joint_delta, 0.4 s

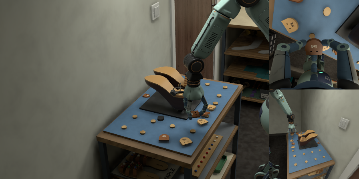R joints -36 27 117 -6 31 130, 347 256 110, 1 0 -100, 1 -100 0, 49, tips 0 -33 146, 28 16 146, -28 16 146. Torso joints 309. Base. Camera -188 1582 1001, 47 -75 -47, -86 -50 -7

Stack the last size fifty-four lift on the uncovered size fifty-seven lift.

R539399452528653058485t500510497i488493496m512493496 B500500500
